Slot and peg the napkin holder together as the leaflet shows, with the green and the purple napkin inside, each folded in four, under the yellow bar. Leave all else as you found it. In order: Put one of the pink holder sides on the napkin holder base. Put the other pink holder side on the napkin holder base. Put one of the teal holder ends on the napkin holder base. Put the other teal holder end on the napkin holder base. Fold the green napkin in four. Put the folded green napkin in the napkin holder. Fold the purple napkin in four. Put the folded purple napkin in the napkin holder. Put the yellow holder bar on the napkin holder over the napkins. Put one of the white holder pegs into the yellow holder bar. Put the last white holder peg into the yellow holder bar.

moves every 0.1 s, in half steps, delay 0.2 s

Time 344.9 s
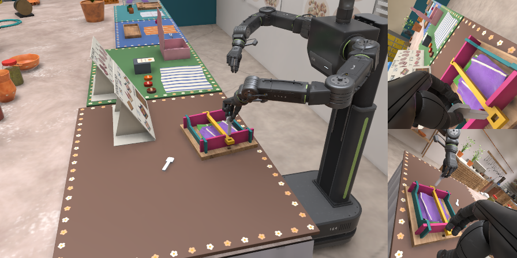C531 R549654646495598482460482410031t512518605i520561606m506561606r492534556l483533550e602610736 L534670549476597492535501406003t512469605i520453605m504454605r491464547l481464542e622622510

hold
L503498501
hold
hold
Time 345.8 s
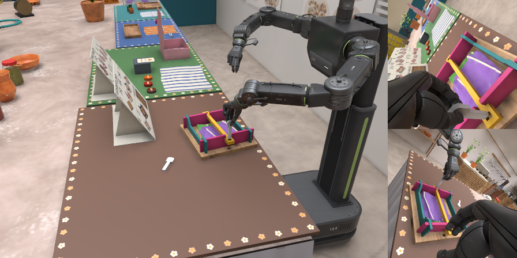C531 R550654647494598484462483409031t512518605i520561606m506561606r492534556l483533550e602609737 L535674549477597489537498407003t512469605i520453605m504454605r491464547l481464542e622624511

L503516501
L502510499
hold
hold
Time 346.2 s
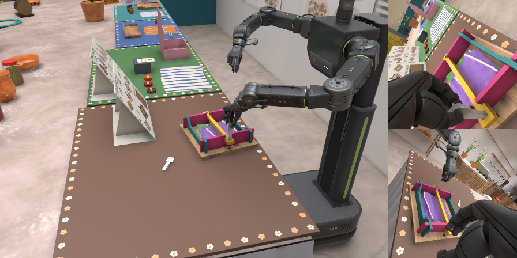C531 R550654647494599484462483409031t512518605i520561606m506561606r492534556l483533550e602609737 L535677549477597489537498407003t512469605i520453605m504454605r491464547l481464542e622625511

hold
L503510501
L503522501
L503530501
L503532501
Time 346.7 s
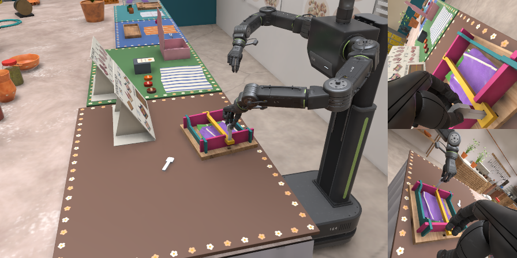C531 R550654647494598484462483409031t512518605i520561606m506561606r492534556l483533550e602609737 L535678549477597489537498407003t512469605i520453605m504454605r491464547l481464542e622625511

L503530501
L503526501
L503516501t501486495i498507498
hold
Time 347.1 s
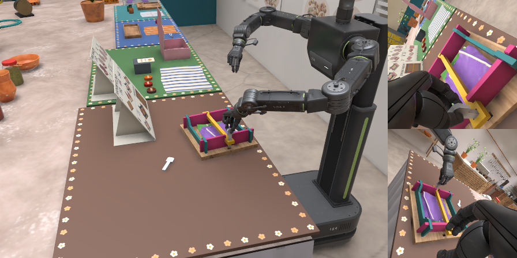C531 R550654647494598484462483409031t512518605i520561606m506561606r492534556l483533550e602609737 L535684549477597489537498407003t512469605i520453605m504454605r491464547l481464542e621629512

hold
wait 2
L502500499502500499500
L501502497
L501506497
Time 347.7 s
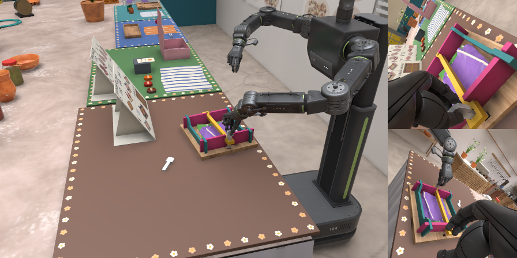C531 R550654647494598484462483409031t512518605i520561606m506561606r492534556l483533550e602609737 L535686549477597489537498407003t512469605i520453606m504454605r491464547l481464542e621629512

L502510499503500501500
L503512501
L503514501
L503512501500500500500
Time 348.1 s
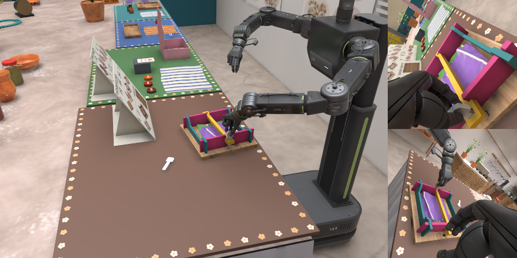C531 R550654647494598484462483409031t512518605i520561606m506561606r492534556l483533550e602609737 L534687549478597490537499407003t512469605i520453606m504454605r491464547l482464542e621630513

L502512499
L502508499
hold
hold
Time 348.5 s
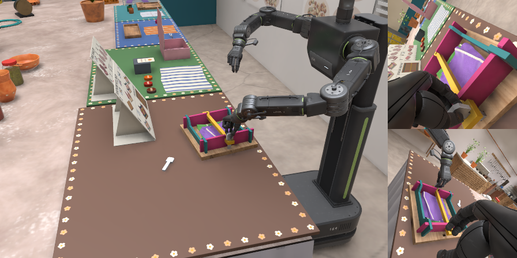C531 R550654647494598484462483409031t512518605i520561606m506561606r492534556l483533550e602609737 L534689549478597490537499407003t512469605i520453606m504454605r491464547l481464542e621631513

L503500501t501487495i498507497
Lt501493498i499503499m500504498
Lt501500500i501500500m500499500
Lt500501500i501499500
Lt500501500i500498500m500498500
Lt500502500i500497500m500498500
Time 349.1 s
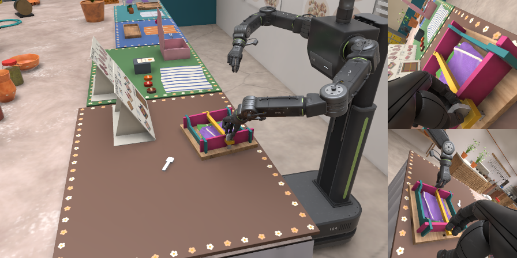C531 R550654647494598484462483409031t512518605i520561606m506561606r492534556l483533550e602609737 L534690549477597490537499407005t512471605i520453606m504453605r491464547l481464542e621632513

Lt500503500i500496500m500497500
Lt500507500i500492500m500492500r500500501l500501501
Lr500502505l501502503
Lt500504500i500493500m501495500r500501504l501502505
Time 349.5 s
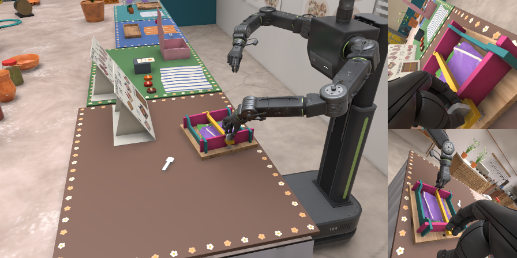C531 R550654647494599484462483409031t512518605i520561606m506561606r492534556l483533550e602609737 L534690549478597490537499407009t512473605i520450606m504451605r491464547l481464542e621632513

Li500494500r500502506l500501503
hold
Ll500500501
L504482503i500495501r500500502e496486497
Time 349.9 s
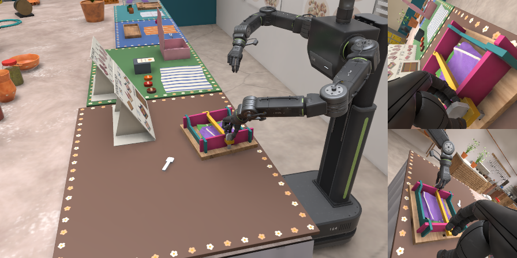C531 R550654647494599484462483409031t512518605i520561606m506561606r492534556l483533550e602609737 L535690549478597490537499407021t512478605i519445605m505444605r491466553l482467547e621632513

L505454504i501494501
L513422504502498499500l500500501
L530398505504494498500i501500500l500500501
L553394506510486497500i500503500l500500501
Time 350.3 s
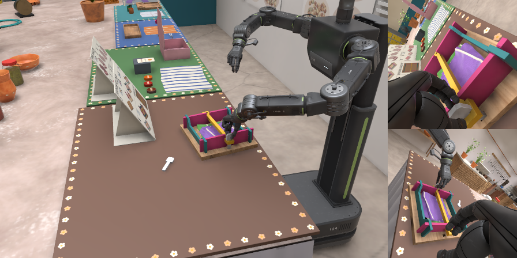C531 R550654647494599484462483409031t512518605i520561606m506561606r492534556l483533550e602609737 L535686549478597490537499407024t512479605i520440605m505444605r491466555l482467548e622628512

L575406510517476493500i500504500l501500501
L593424510522468491500e579460448
L601434513527464491500
L604440514527462491500l500500501
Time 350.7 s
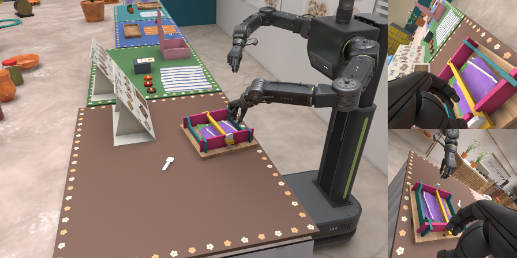C531 R550654647494598484462483409031t512518605i520561606m506561606r492534556l483533550e602609737 L544669551480598494546504411023t512479605i520443605m505444605r491466555l482467549e632621503

L604442514527464491500
L592450513524468490500
L575460510520474492500
L551474507514482493500
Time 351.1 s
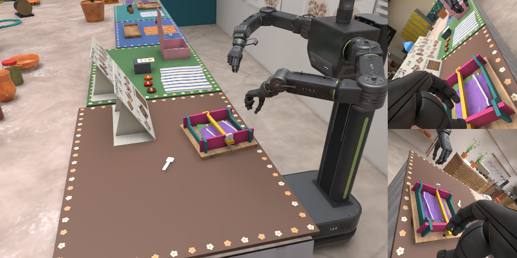C531 R550654647494598484462483409031t512518605i520561606m506561606r492534556l483533550e602610737 L559659553484599504563513423022t512479605i520443605m505444605r491466555l482467550e645617497

hold
hold
L503498501
hold
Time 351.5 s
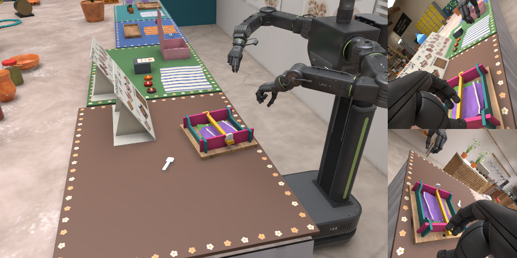C531 R550654647494598484462483409031t512518605i520561606m506561606r492534556l483533550e602610737 L570654555487599511572517433022t512479605i520444605m505444605r491466555l482467550e655615495

hold
Lt500501500i499498501
Lt500508501i498489502m499509493
Lt500520501i497478501m499516480
Lt500527499i496473498m500519465
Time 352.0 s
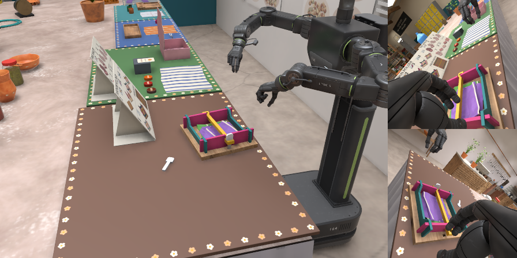C531 R550654647494599484462483409031t512518605i520561606m506561606r492534556l483533550e602610737 L570654555488599512572517433023t512479605i520443606m505444605r491466555l482467550e655615495

Lt501524497i495479496m500511469
Li497488497m500503480
Li497495498m501500491
hold
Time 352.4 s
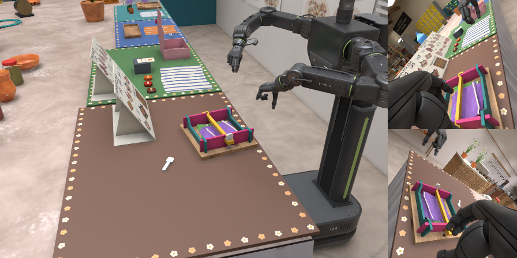C531 R550654647494599484462483409031t512518605i520561606m506561606r492534556l483533550e602610737 L570654555488599512572517433055t512507604i515414605m505464569r491466555l482467550e655615495

Li499501500m501500498
B504500500
B513500500
B526500500
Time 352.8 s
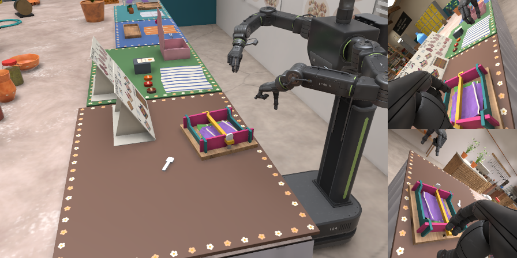C531 R550654647494599484462483409031t512518605i520561606m506561606r492534556l483533550e602610737 L570654555488599512572517433059t513510603i513414605m505464563r491466555l482467550e655615495

B537500501
B545500501
B549500501
B549500500
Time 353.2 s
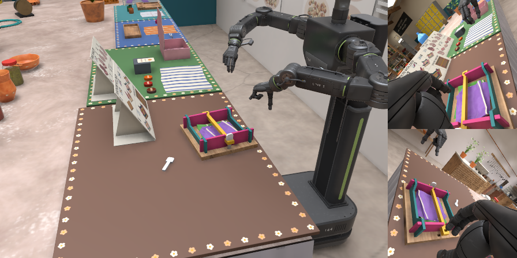C531 R541653645493598484462483409031t512518605i520561606m506561606r492534556l483533550e592610734 L561653553487599511572517433058t513510603i513415605m506464563r491466555l482467550e645615493

B545500500
B538500500
B528500501
B515500501
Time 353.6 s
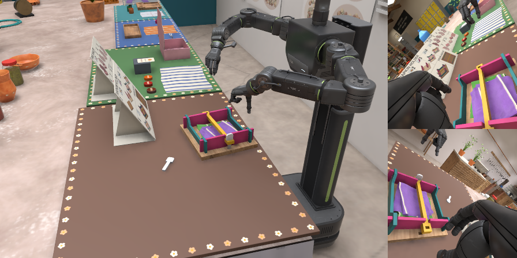C531 R520654640494599484462483409031t512518605i520561606m506561606r492534556l483533550e573610730 L540654548488599512573517433058t513510603i513415605m506464563r491466555l482467550e626615488

hold
hold
hold
hold
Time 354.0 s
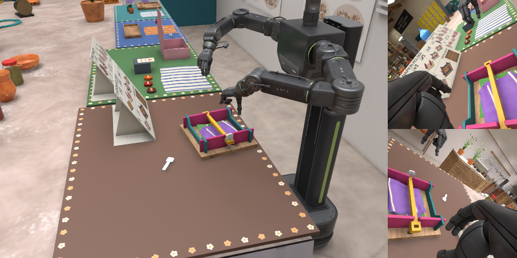C531 R512654638494599484463483409031t512518605i520561606m506561606r492534556l483533550e565610729 L533654546488599512573517433059t513510603i513414605m506464563r491466555l482467550e619615487

R495504498
hold
hold
hold
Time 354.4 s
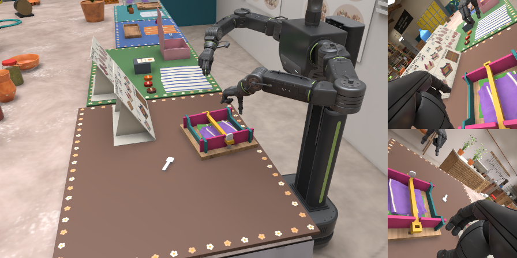C531 R513654638494599484463483409031t512518605i520561606m506561606r492534556l483533550e565610728 L533654546488599512573517433059t513510603i513414605m506464563r491466555l482467550e618615487

L504498500
hold
hold
hold
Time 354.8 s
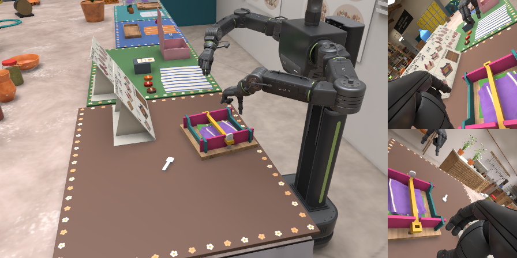C531 R513654638493598484463483409031t512518605i520561606m506561606r492534556l483533550e565610728 L533654546487599511573517433059t513510603i513414605m506464563r491466555l482467550e619615487

hold
hold
hold
hold
hold
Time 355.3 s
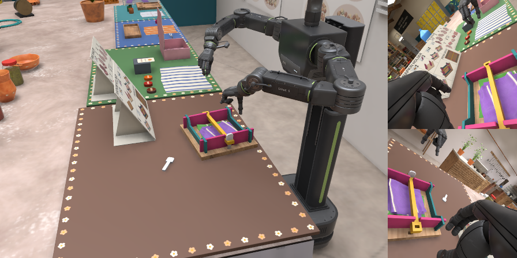C531 R513654638494599484463483409031t512518605i520561606m506561606r492534556l483533550e565610728 L533654546488599512573517433059t513510603i513413604m506464563r491466555l482467550e619615487

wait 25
L478512498494494501500t500489501i500506501
L453526493487490505500t500484501i500511501
L422542489479484507500t500485501i500512500
L405550486472480508500t500488500
L393556486469476509500i500508499
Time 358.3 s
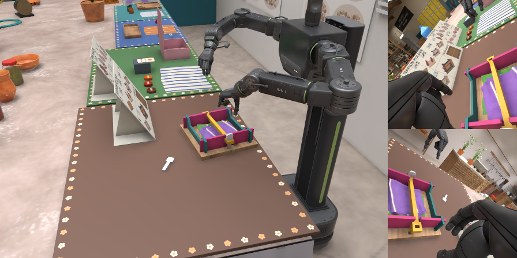C531 R513654638494599484463483409031t512518605i520561606m506561606r492534556l483533550e565610728 L526658545486599505576514436040t513497604i513424606m506464563r491466555l482467550e613616488

L391560485467474510500i500505500
L391562485468474512500i500503500
L391564485468474512500t500493500i500506500m500500498r500500499l500500499e407526555
L392566484468476512500t500499500i500502500m500500499r501500500l500501500
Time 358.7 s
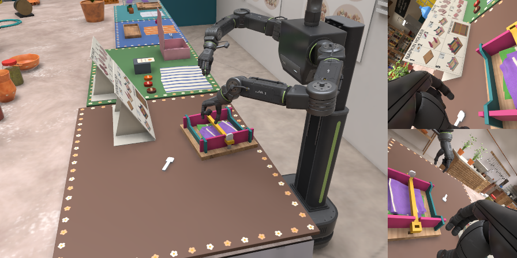C531 R513654638494599484463483409031t512518605i520561606m506561606r492534556l483533550e565610728 L507668541482597484584506446030t513490604i513431605m506464563r491466555l482467550e597620494

L393568486468476512500t500494500i500508500m500500499r500500499l500500499
L396574486470478511500t500503500i500498500m500500501r500500501l500500501
L400578486472478510500
L408580487473480509500
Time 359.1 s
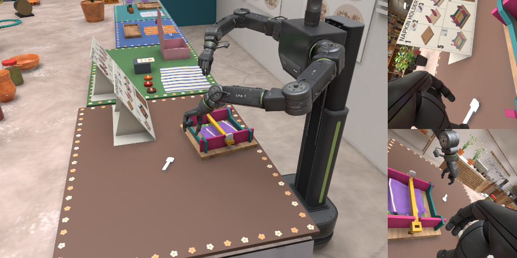C531 R513654638494599484463483409031t512518605i520561606m506561606r492534556l483533550e565610728 L490679538481592467590503456023t513486604i513436605m506464562r492466555l482467549e585624503

L420578490475482508500
L442572492480486508500
L463564494486490507500
L482558496
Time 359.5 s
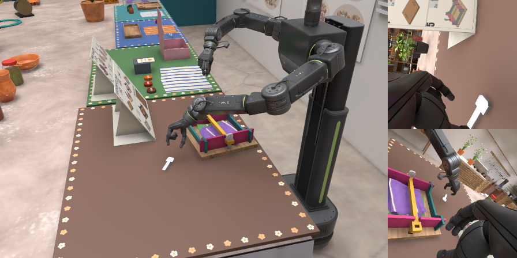C531 R513654639494599484463483409031t512518605i520561606m506561606r492534556l483533550e565610728 L473694535483585450595500467028t513489604i513432605m506464563r492466556l482467550e570634523

L495552498
L499534498
L502518499
hold
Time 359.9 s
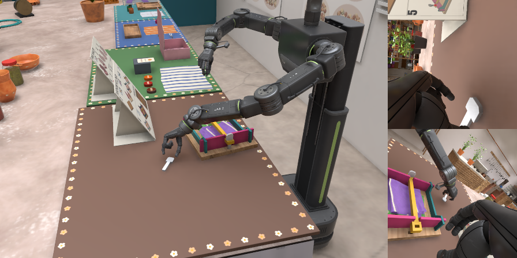C531 R513654639494598484463483409031t512518605i520561606m506561606r492534556l483533550e565610728 L471703535482583447595501469028t513489604i513432605m506464563r492466556l482467550e568639530

hold
hold
L503500501t500498500i500501500
L503506501t500493500i500506500m500500499r500500499l501500499
L502510499t500497500i500502500m499500500l501500500
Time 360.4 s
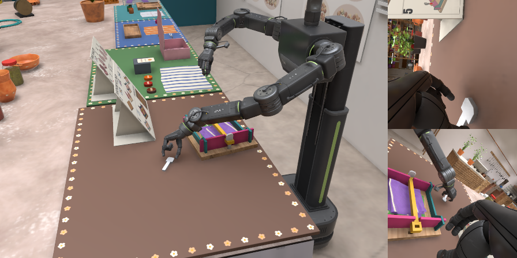C531 R513654639494598484463483409031t512518605i520561606m506561606r492534556l483533550e565610728 L470704535482583447595501469028t513489604i513432605m506464563r492466556l482467550e568640531

L502512499t500496500i500504500
L502512499t500501500i499500500
L503512501
L504512498i500499500
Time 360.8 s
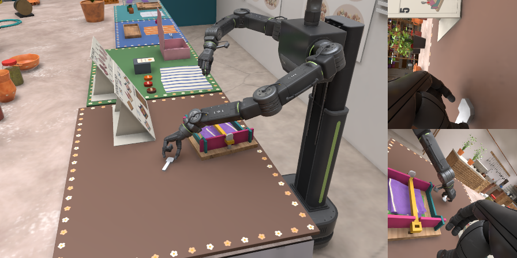C531 R513654639494598484463483409031t512518605i520561606m506561606r492534556l483533550e565610728 L470706535482583447595501469022t513484604i513436605m505464562r492466555l482467550e567641532

L504512498
L504512498
L503512501
L504498498
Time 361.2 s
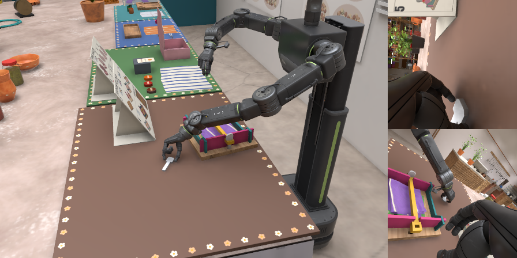C531 R513654639494598484463483409031t512518605i520561606m506561606r492534556l483533550e565610728 L470709535482583447595501469023t513486604i513435605m505464562r492466555l482467550e567642534

hold
L503496496
hold
hold
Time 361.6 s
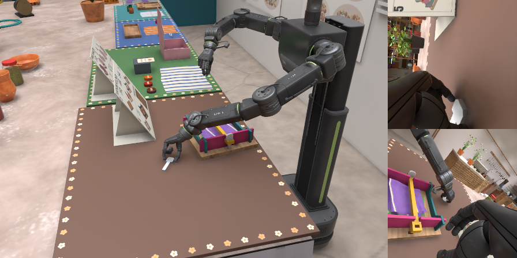C531 R513654638494598484463483409031t512518605i520561606m506561606r492534556l483533550e565610728 L470709535482583447595501469024t512486604i513435605m505464562r492466555l482467550e567642534

Lt501500500
Lt501497500i500503500m501500500
Lt500495500i500505500
hold
Lt500496500i500505500
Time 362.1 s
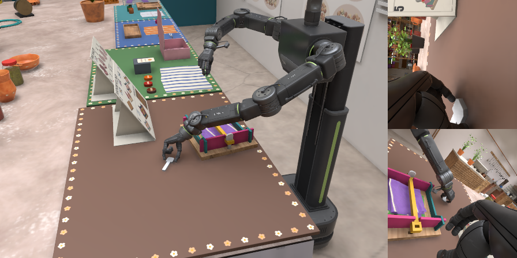C531 R513654639494598484463483409031t512518605i520561606m506561606r492534556l483533550e565610728 L470709535482583447595501469022t513485604i513436605m505464562r492466555l482467550e567642534

Lt500496500i500505500
Lt500496500i500505500
Lt500497499i500503499
Lt501492498i501508498m500500498r500500499l500500499
Lt502486496i502513496m500500497r500500497l500500498
Lt502485496i502514496
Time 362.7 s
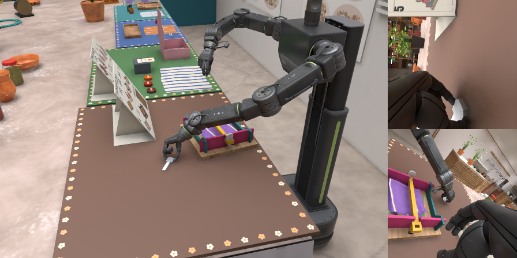C531 R513654639494598484463483409031t512518605i520561606m506561606r492534556l483533550e565610728 L470709535482583447595501469016t512481604i513441605m506464562r492466555l482467550e567642534

Li502515496m500500497l501500498
Lt501486497m500500497r500500498l501500498
Lr500500498
Lm500500497r500500498l500500498
hold
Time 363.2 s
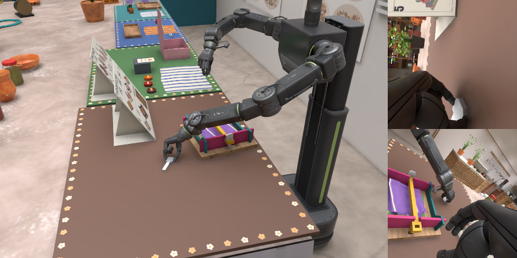C531 R513654639494598484463483409031t512518605i520561606m506561606r492534556l483533550e565610728 L470709535482583447595501469014t513480604i513442605m506463558r492466552l483467547e567642534

Lm500500497r500500498l500500498
L504494498
L504474500
L505452502m500499499r500499499l500499499
L510434511507498501500
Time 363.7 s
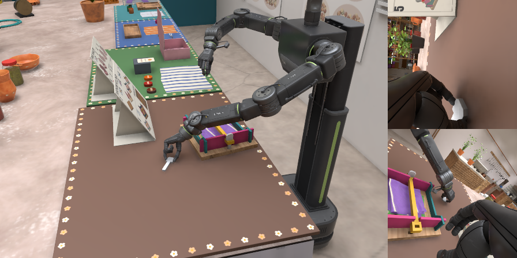C531 R513654639494598484463483409031t512518605i520561606m506561606r492534556l483533550e565610728 L470708535482583447595501469014t513480604i513443605m506463554r492466549l482467545e567642534

L517428520516494501500
L526428536527490500500t501485496r499499499l500499499
L533432550534488500500
L538436559540488499500e516480462
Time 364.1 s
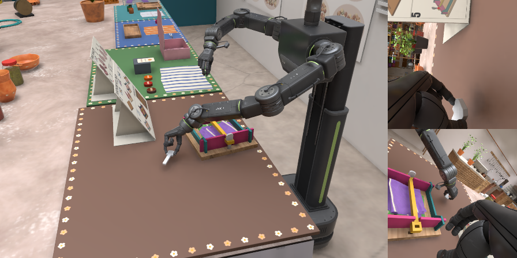C531 R513654639494598484463483409031t512518605i520561606m506561606r492534556l483533550e565610728 L472697537482586451596504471015t513480604i513443605m506462553r492466548l482466544e569637525

L539438561543486500500
L539440561543486500500r500499499
L541440562543486500500
L541442562543486500500
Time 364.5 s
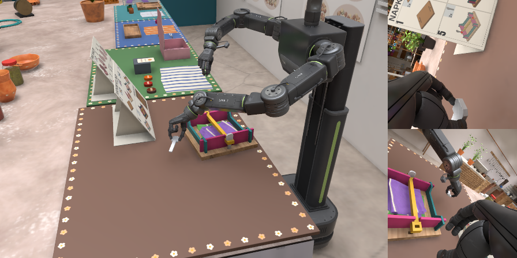C531 R513654639494598484463483409031t512518605i520561606m506561606r492534556l483533550e565610728 L478687548485595471598510480014t512480604i513443605m506462553r491465547l482465543e573634519

L541442562543486500500
L540448560544486502500
L539456561544486502500
L540466560543486500500
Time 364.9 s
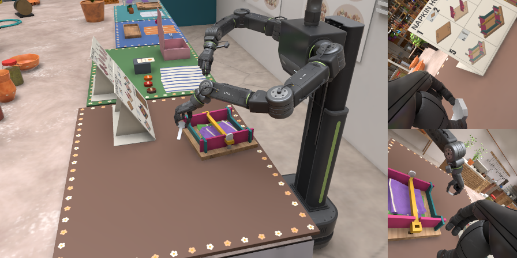C531 R513654638494598484463483409031t512518605i520561606m506561606r492534556l483533550e565610728 L484677560486599494599514492014t512480604i513443605m506462553r491464547l482465543e576635515

L539472563543486500500e513518495
L541482562543486500500e514522497
L541490562543488500500e517528498
L540498560543488500500e519536501
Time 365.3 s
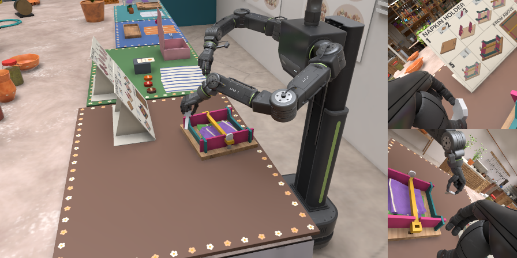C531 R513654638494598484463483409031t512518605i520561606m506561606r492534556l483533550e565610728 L491671571484597518599515504014t512480604i513443605m506462553r491464547l482465543e579638513

L540500560543486500500
L541502562544486502500
L541502562544486502500
L541502562542486503500
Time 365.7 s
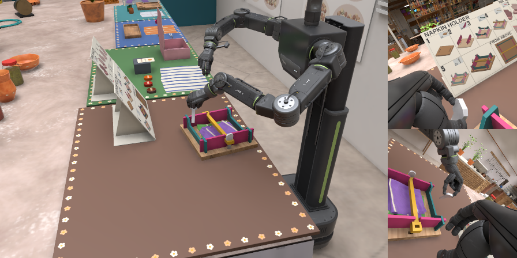C531 R513654639494598484463483409031t512518605i520561606m506561606r492534556l483533550e565610728 L497670581482591538598513514014t512480604i513443605m506462553r491464547l482465543e581643514

L541502562541486501500
L539502563541488501500
L539504563541488501500
L539504561541488501500
